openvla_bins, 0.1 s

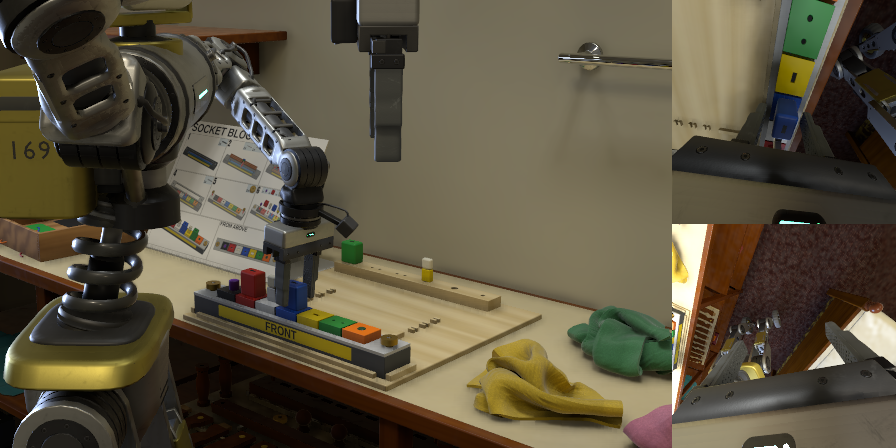R 41 -76 841, 0 97 24, 0 24 -97, 110. L -65 111 1584, -7 95 31, -68 18 -71, 48. Base. Camera 1361, 0 -97 -24

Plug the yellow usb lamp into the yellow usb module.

128 128 128 128 128 128 255 132 113 129 128 128 128 111 128 128 128
